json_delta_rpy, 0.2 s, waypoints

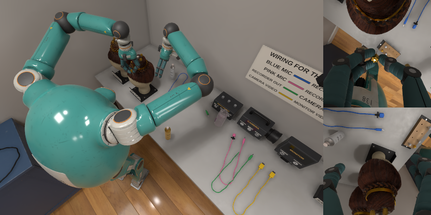R 496 -147 280, -1 20 -98, -100 -6 0, 122, tips 0 -70 145, 12 69 146, -12 70 146. L 374 -18 313, 1 -1 -100, 24 -97 1, 4, tips 0 11 145, 12 -11 146, -12 -10 147. Base. Camera -142 -478 948, 48 27 -84, 44 -90 -4

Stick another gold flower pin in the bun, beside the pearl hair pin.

{"right": {"position": {"x": -0.5, "y": 0.0, "z": 0.7}, "thumb": {"thumb_x": 0.0, "thumb_y": 0.5, "thumb_z": 0.1}, "index": {"index_x": 0.0, "index_y": 0.1, "index_z": -0.1}, "middle": {"middle_x": 0.0, "middle_y": 0.2, "middle_z": 0.1}}, "left": {"position": {"x": 37.4, "y": 16.4, "z": 33.0}, "rotation": {"roll": 0.0, "pitch": 0.0, "yaw": 3.5}, "grip": 0.00, "thumb": {"thumb_x": 0.0, "thumb_y": -4.5, "thumb_z": -1.8}, "index": {"index_x": 0.0, "index_y": 2.7, "index_z": -1.0}, "middle": {"middle_x": 0.0, "middle_y": 3.9, "middle_z": -0.9}}, "base": {"forward": 0.0, "left": 0.2, "turn_left": 0.0}}
